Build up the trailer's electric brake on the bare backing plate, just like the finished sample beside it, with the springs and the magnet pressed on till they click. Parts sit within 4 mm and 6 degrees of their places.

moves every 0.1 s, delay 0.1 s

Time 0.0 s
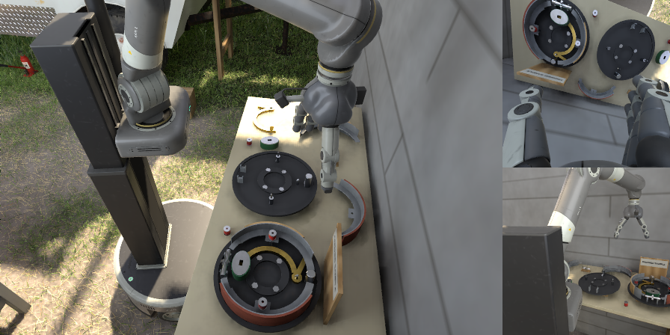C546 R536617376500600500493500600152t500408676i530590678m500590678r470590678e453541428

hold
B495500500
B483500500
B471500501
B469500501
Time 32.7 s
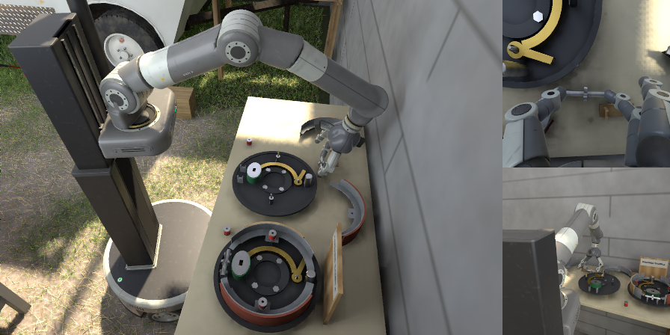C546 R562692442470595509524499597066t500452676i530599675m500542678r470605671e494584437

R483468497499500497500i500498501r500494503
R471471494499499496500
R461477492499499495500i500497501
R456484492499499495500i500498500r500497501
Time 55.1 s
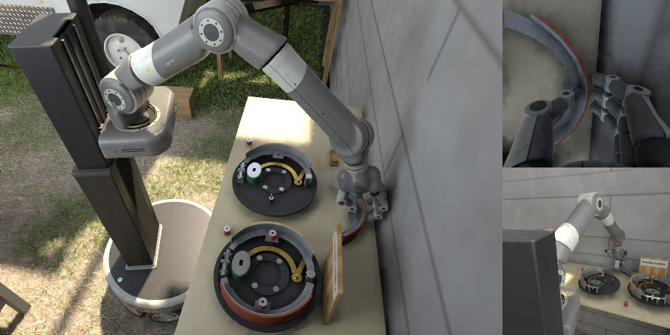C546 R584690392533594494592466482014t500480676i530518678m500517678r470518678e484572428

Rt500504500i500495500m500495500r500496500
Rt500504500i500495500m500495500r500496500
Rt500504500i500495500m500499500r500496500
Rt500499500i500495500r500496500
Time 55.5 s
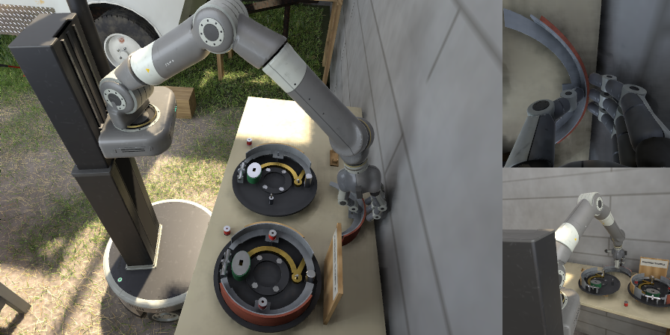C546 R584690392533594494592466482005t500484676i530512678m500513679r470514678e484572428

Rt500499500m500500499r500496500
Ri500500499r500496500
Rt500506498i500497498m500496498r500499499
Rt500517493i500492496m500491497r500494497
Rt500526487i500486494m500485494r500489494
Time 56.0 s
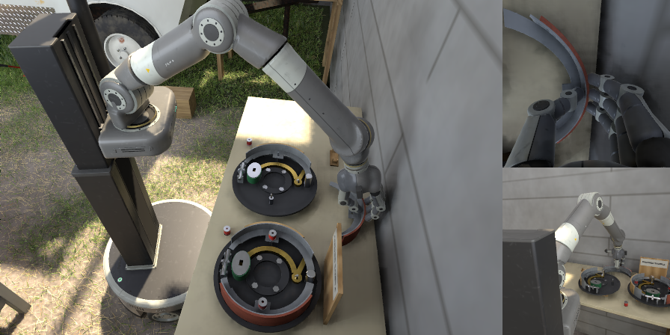C546 R584690392533594494592466482005t500485676i530509678m500513678r470510678e484572428

Rt500527485i500484493m500484493r500486493
Rr500487494
Rt500525486
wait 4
R500498499
hold
hold
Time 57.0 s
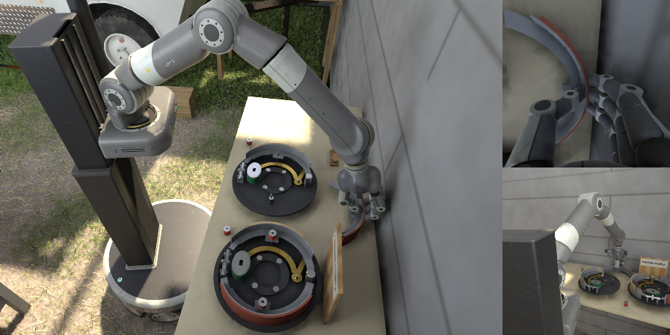C546 R584690392533594494592466482001t500487675i530508677m500512678r470509677e484572428

hold
R499498500501500504500
R498498500502500510500
R497498500502500514500
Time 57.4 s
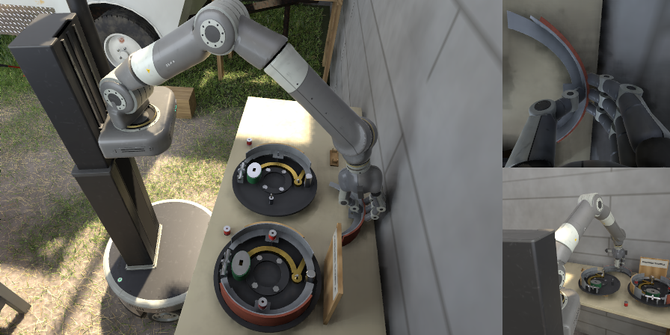C546 R583690391529596495594471481001t500487675i530508677m500511677r470508677e484573428

R497496501503500516500
R496494501503500517500
R495491501503501517500
R493483501503506510500
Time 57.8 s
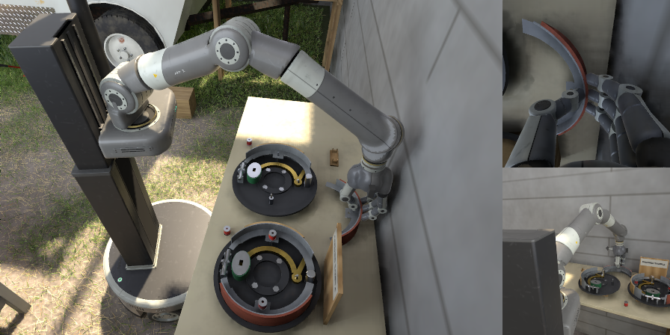C546 R581689392505600499598495481000t500487675i530506677m500511677r470508677e492584429

R489475499501511503500t500526485i500487494m500487495
R479473496500516501500
R471477496500520501500
R468484496500522501500
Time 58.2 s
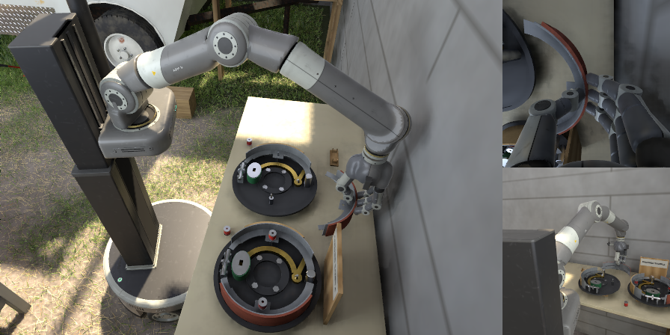C546 R574680391499600500592501462000t500487675i530507677m500511677r470508677e491582430

R466487497500522501500
R465490499501522501500
R465491501501522500500
R464493501500522501500
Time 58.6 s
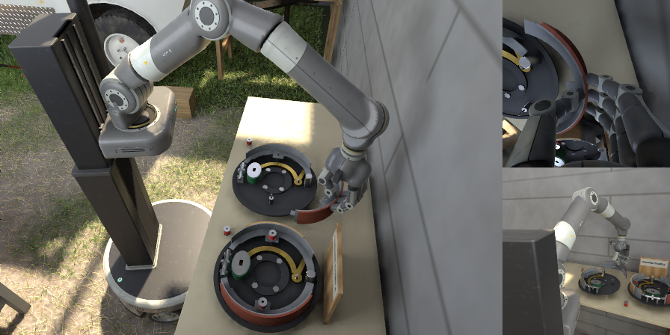C546 R559675390500600501574501433000t500487675i530507677m500511677r470508677e482568434

R464493501500522501500
R464493502501522501500
R464493502501522501500
R464494503500522501500
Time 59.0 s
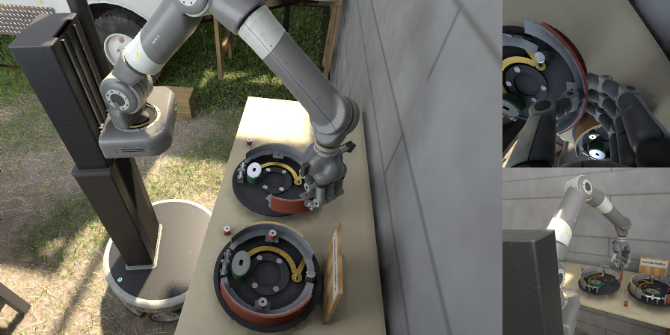C546 R543673390500600501546501411000t500487675i530507677m500511677r470508677e473557438

R465495503500521501500
R465495502501521501500
R465495502501522501500
R466498502500521501500
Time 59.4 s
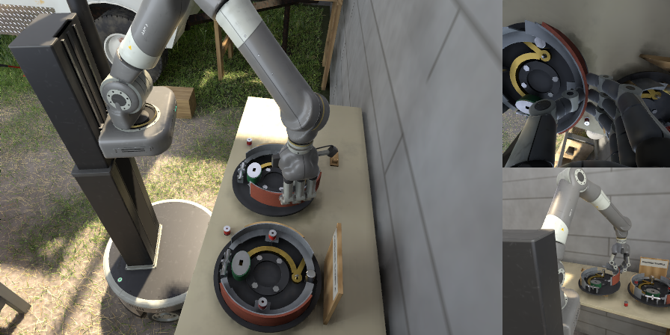C546 R527671391501600501514501401000t500487675i530507677m500511677r470508677e464549443

R470500503500518501500
R479503502501513501500
R488504500501509500500
R495503500t500527485m500488496
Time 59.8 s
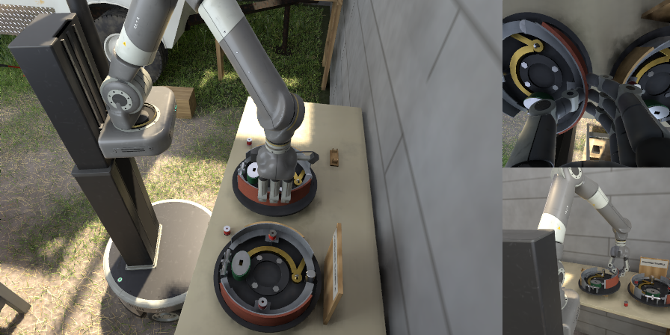C546 R516672392501600501489501401000t500487675i530507677m500511677r470508677e458545445

R499499500500501501500
hold
hold
hold
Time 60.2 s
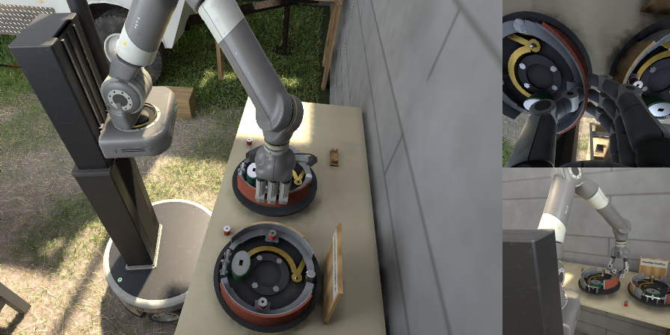C546 R515673391500600501487501401001t500487675i530507677m500511677r470508677e458545446

hold
R500499501
hold
hold
R499499500501500499500
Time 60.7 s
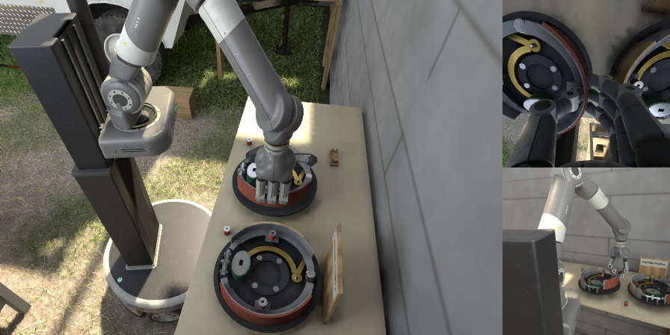C546 R515673392500600501487501401001t500487675i530507677m500511677r470508677e458545446

hold
hold
hold
R501499500502501500500
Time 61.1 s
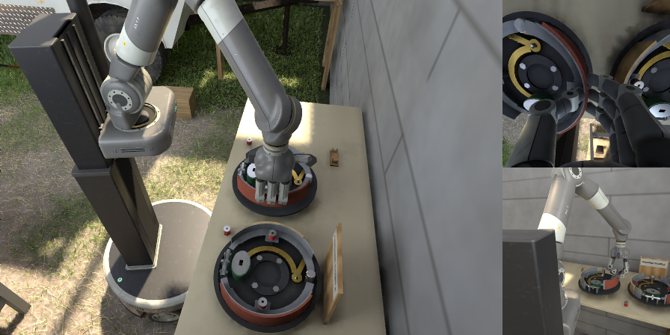C546 R515673392501600502487502401001t500487675i530507677m500511677r470508677e458545445

R501501500502502500500
R500503500
R500504501
R500504501
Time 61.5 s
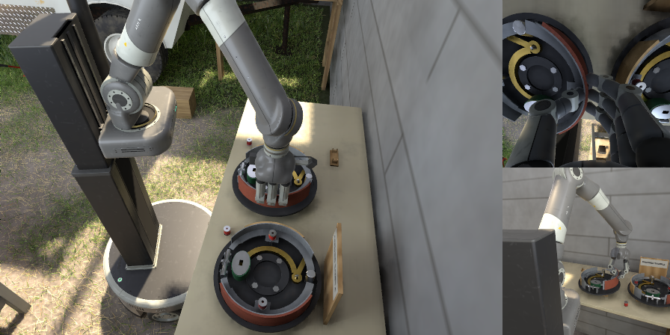C546 R516675392501600503485503401001t500487675i530507677m500511677r470508677e459546445

R500504500
R499504500
R499504500
R500504500
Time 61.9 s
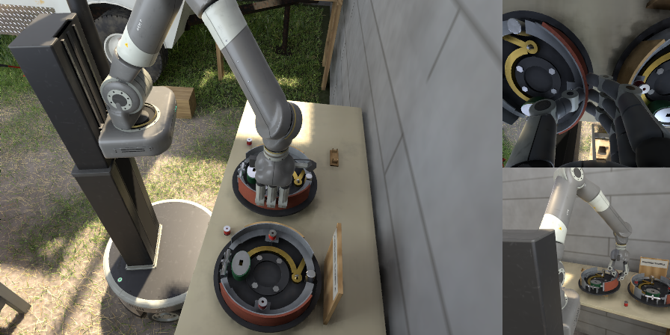C546 R515677392500600503485503401001t500487675i530507677m500511677r470508677e460547444

R500504500
R500504501
R500503501
R499503500
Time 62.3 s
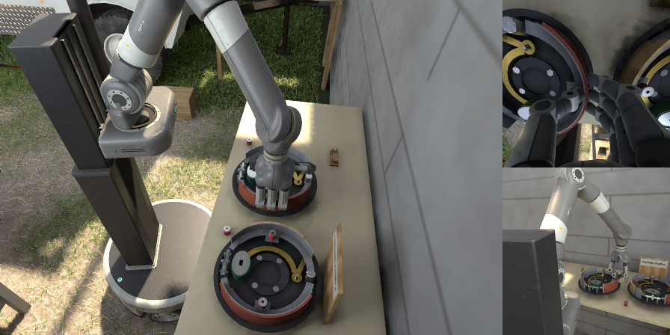C546 R516680392501600503485503401001t500487675i530507677m500511677r470508677e462548444

hold
hold
R500500500
hold
R500498500
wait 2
Rt500528484i500488495m500489497
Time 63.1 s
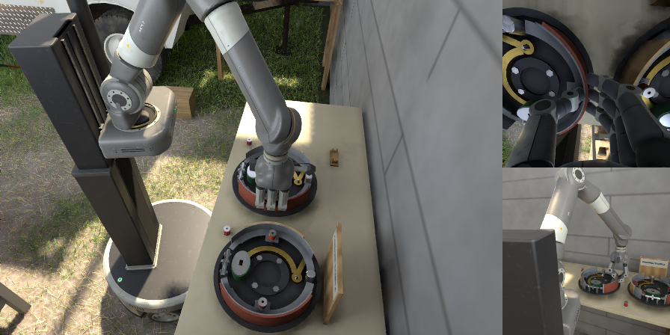C546 R516680392500600503485503401001t500487675i530507677m500511677r470508677e462548444

R500500500t500523488i500490496m500491498r500490496
Rt500509496i500496498m500496499r500496498
R500501500t500499500i500501500m500500499r500501500
Rt500498500i500502500m500502499r500502500
Rt500497500i500503500m500503500r500503500
Rt500497500i500504500m500504500r500504500
hold
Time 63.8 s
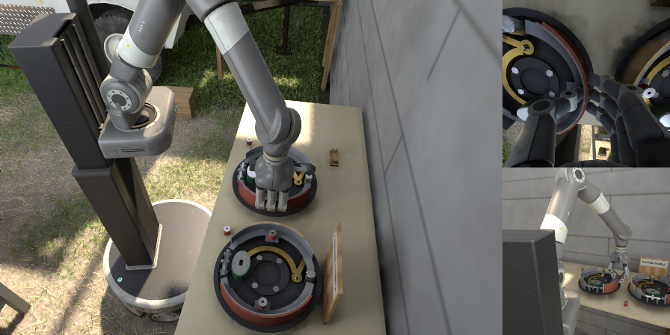C546 R516681392501600503485503401006t500484676i530509677m500513677r470510677e462548444

Ri500505500m500501500r500503500
Ri500504500
Rt500499500
R500499500
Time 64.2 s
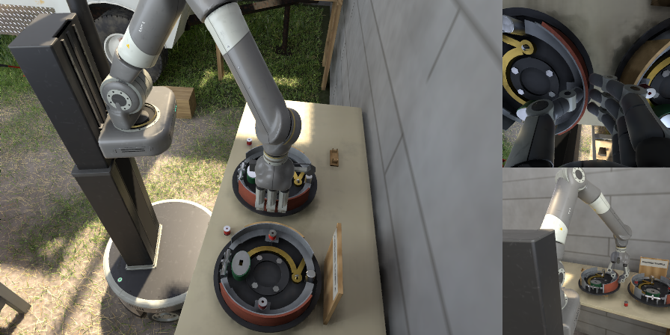C546 R516681392501600503485503401009t500483676i530514677m500515677r470514677e462548444

hold
R500499500
R500497500i500501500m500501500r500501501
R500495500
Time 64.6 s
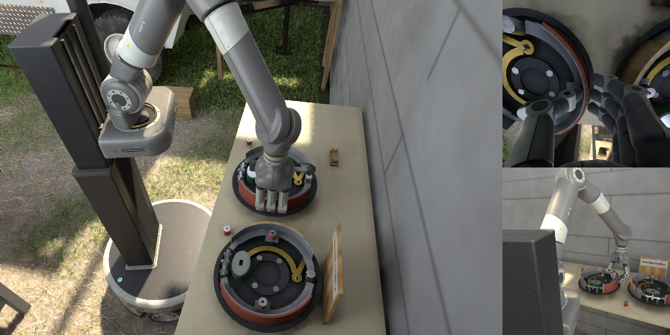C546 R516681392501600503485503401010t500482676i530515677m500515677r470514677e462548444

R499489500t500499500r500502501
R499482500
R500480500i500501500
R500481501m500501500r500501500
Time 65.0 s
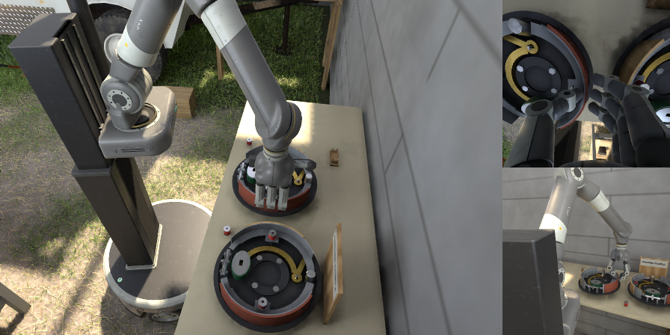C546 R515676392501600503485503401011t500481676i530516677m500516677r470516678e459546444

R500489500
R500496499
hold
hold
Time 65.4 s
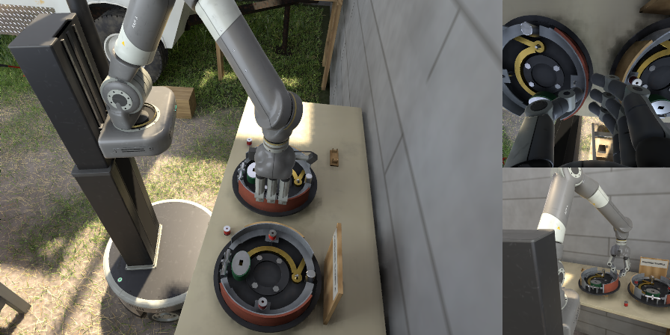C546 R515670392501600503485503401012t500481676i530517677m500517677r470516678e456544445

Ri500501501m500500501r500501501
Rt500491504i500513504m500509504r500514504
Rt500471508i500545507m500531507r500541507
Rt500443505i500578496m500556504r500575498
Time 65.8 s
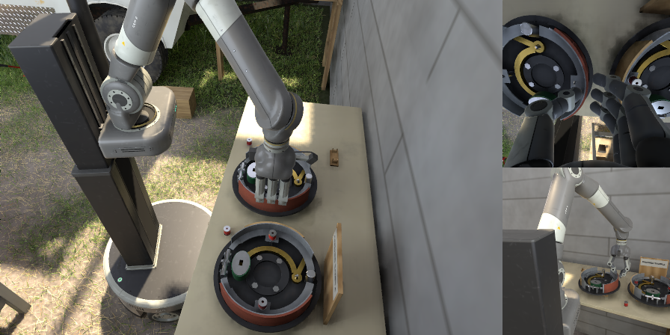C546 R515670392501600503485503401020t500478677i530523680m500521680r470523680e457544445

Rt500436498i500584482m500558498r500590478
Rt500449493i500557480m500546493r500568474
Rt500472493i500536480
Rt500487495i500518487r500515489
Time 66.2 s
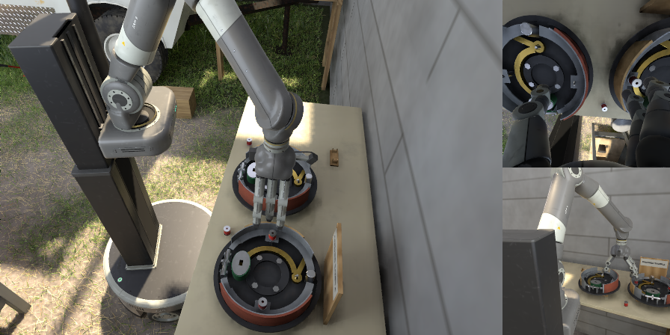C546 R515670392501600503485503401145t500415679i530610668m500584680r470616664e457544445

Ri500511491
Rt500501499m500497500r500503497
R500500497500501500500t500510499m500488500
R500500493499503500500t500511499
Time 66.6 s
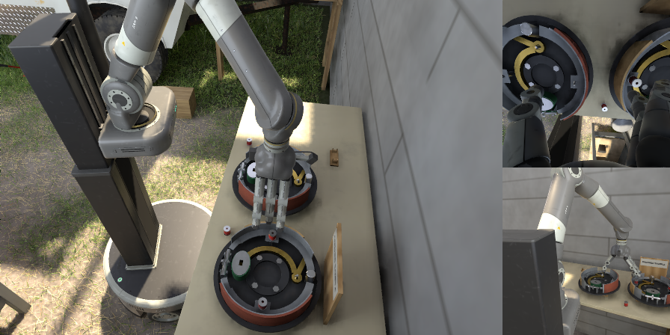C546 R515670392501600503485503401152t500410677i530619662m500588678r470622659e457544445

R497501488499506500500t500510499m500490499
R493501485499507500500t500508499m500490499
R488501485499508501500t500507500m500489500
R484501487499509501500t500507500m500488500
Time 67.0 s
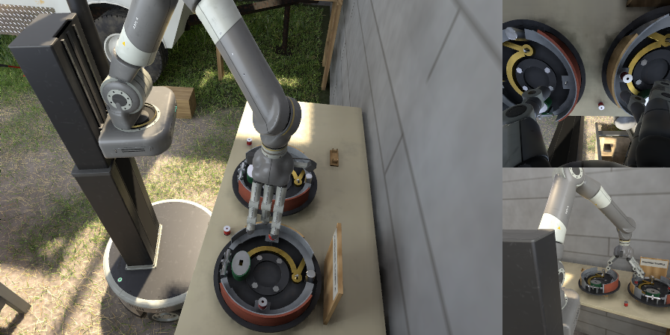C546 R513671386501600502476502403126t500423676i530619662m500572678r470621660e458545444

R482501490499509500500t500507500m500488500
R481500493499508500500t500507500m500488500
R479500495499508501500t500508500m500488500
R479501496499509501500t500508499m500488500
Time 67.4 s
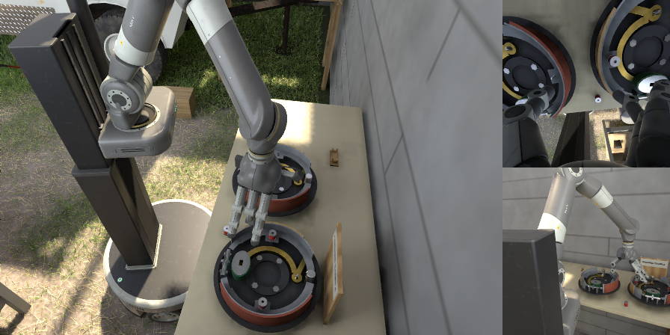C546 R505671382500600501463501407105t500430676i530619662m500558678r470621660e455544444

R479501497498509501500t500509500m500488500
R480501498498509500500t500509500m500488500
R480503498499509500500t500510500m500488500
R480505498499508501500t500510500m500488500
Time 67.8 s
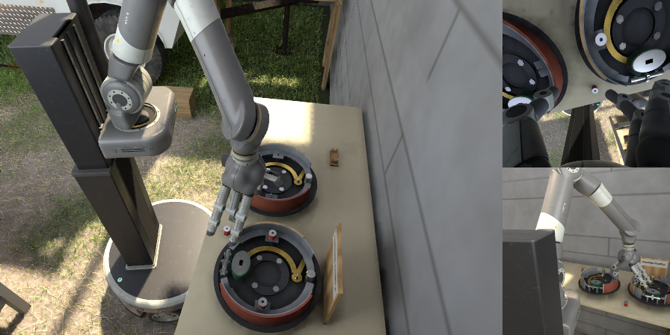C546 R496672380500600499450499413081t500439676i530619662m500544678r470621660e451542445

R480507498499508501500t500510500m500488500
R482509499499509501500t500510500m500488500
R484513498499509501500t500511500m500495500
R487516499499509501500t500512500m500495500
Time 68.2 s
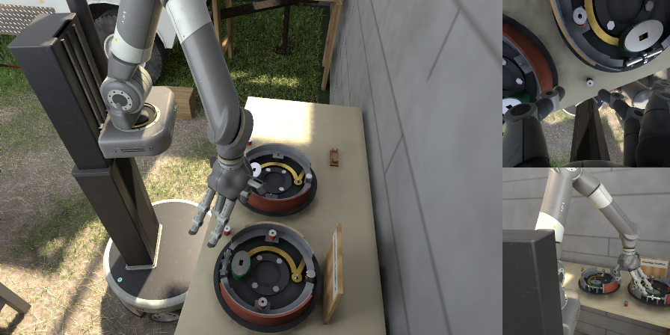C546 R487675379499600497439497421057t500450676i530619662m500530678r470621660e450541445

R490518499499509501500t500512500
R492519500499508501500t500512500
R495519500499508501500t500512500
R497518499499508501500t500506498i500504496m500490497r500502498
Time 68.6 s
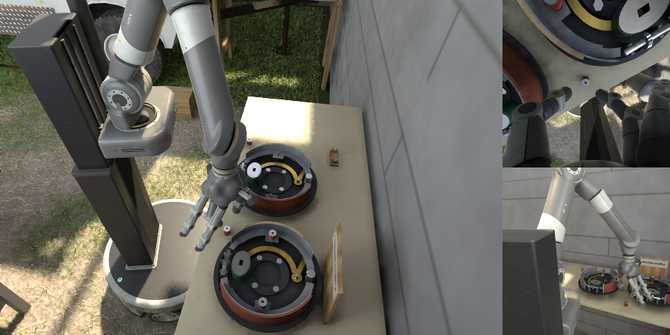C546 R483684379497600496429495430040t500463676i530619662m500527678r470621660e454543444

R498514500499506501500t500503500i500505495m500499500r500503497
R499509500500504500500t500505499m500494499r500503497
Rt500513497i500502498m500485495r500500499
Rt500502500i500503497m500504501r500505496
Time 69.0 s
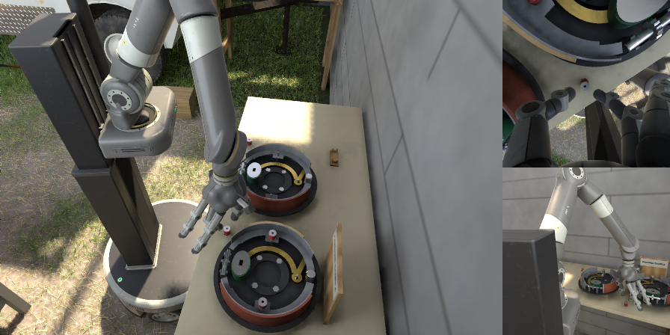C546 R482689379495600496423494436029t500470675i530619662m500522677r470620661e460547443

R500500500i500503497r500503497
Ri500504497r500506494
R500501500i500505496
R500504501r500503497
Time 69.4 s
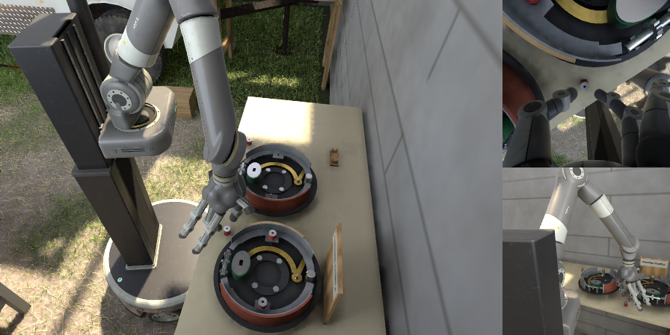C546 R483689379496600496423494436031t500472675i530617664m500526678r470619662e460547442

R500509501i500505496
R500513501i500504496r500503497
R500514500r500503497
R500513500i500504496r500503497
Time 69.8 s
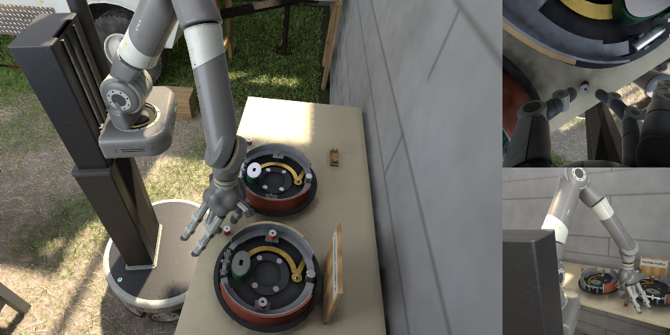C546 R483694379495600496424494436032t500471675i530621660m500527678r470618663e462548441

R500511500
R500508500499500500500
R500505500
Rr500506495
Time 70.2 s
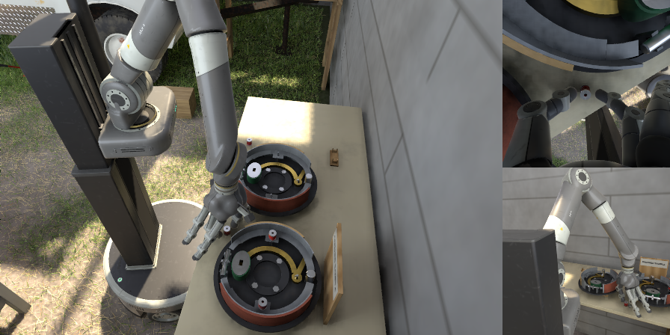C546 R483698379495600496424494436032t500471675i530621660m500527678r470616665e465551439

R500500500
Ri500505496
Rr500505496
Rt500502500i500503497m500497500r500507494
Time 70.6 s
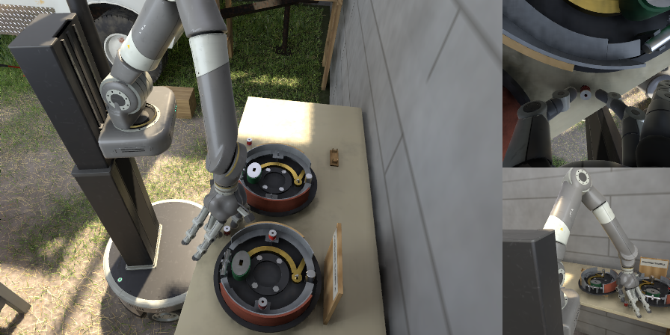C546 R483698379495600496424494436032t500471675i530623658m500527678r470618663e465551439

Rt500504500m500495500
Rm500495500
Rt500504500m500495500
Rt500504500m500495500
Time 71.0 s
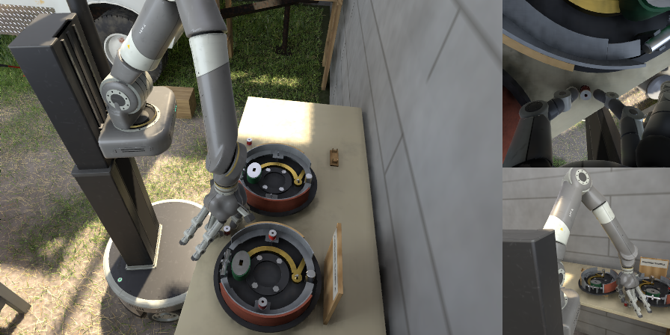C546 R483698379495600496424494436025t500474675i530625657m500522678r470625657e465551439

Rt500504500m500495500
Rt500504501m500495500
Rt500504501m500495500
Rt500508497i500497502m500486494r500498501
Rt500518492i500493506m500471485r500495504
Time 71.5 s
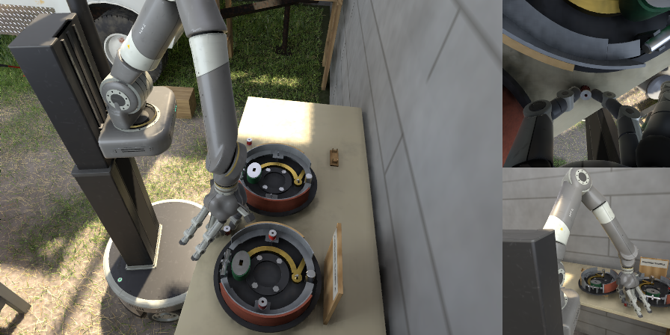C546 R483698379495600496424494436016t500478676i530625657m500518679r470625657e465551439

Rt500527486i500493506m500458475r500492506
Ri500492506m500460476r500492506
Rt500527487i500492506m500459477r500492506
Ri500492506r500492506
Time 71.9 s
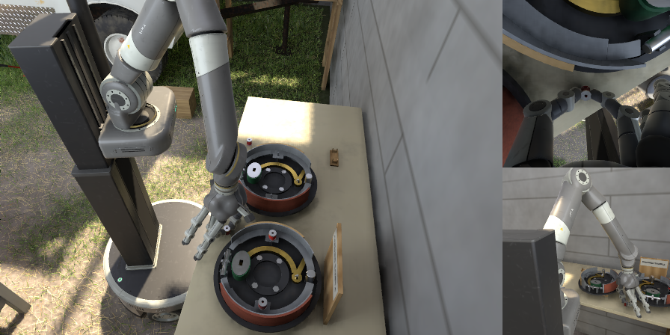C546 R483698379495600496424494436012t500480675i530616664m500516677r470616663e465551439

Ri500492505m500459476r500492505
R500499500i500492505r500492505
R500492500i500492505r500492505
R500482500500499500500i500492505r500492505
